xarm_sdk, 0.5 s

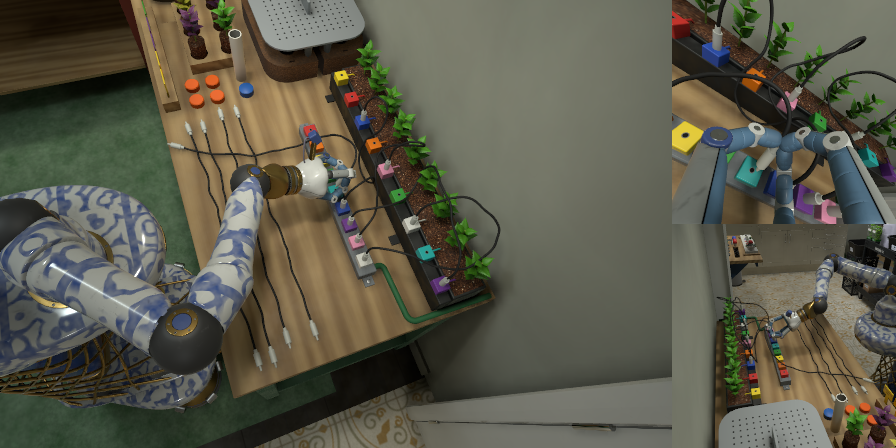R 658 25 110, 90 6 -42, 9 -100 4, 0, tips 0 -12 132, 1 2 132, -8 5 132. Base. Camera 379 -404 929, 23 36 -90, 93 -35 9
arm.set_servo_cartesian([658.5, 25.2, 109.7, 174.0, -64.7, 10.6])
arm.set_gripper_position(1)
arm.move_thumb(0.0, -11.7, 132.0)
arm.move_index(1.1, 2.4, 132.2)
arm.move_middle(-8.4, 5.2, 131.6)
base.move(0.0, 0.0, 0.0)

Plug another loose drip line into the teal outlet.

arm.set_servo_cartesian([661.5, 26.0, 105.2, 174.8, -68.1, 9.4])
arm.set_gripper_position(11)
arm.move_thumb(0.0, -0.3, 124.1)
arm.move_index(-14.9, -8.6, 117.2)
arm.move_middle(4.6, -2.8, 120.1)
base.move(0.0, 0.1, 0.0)
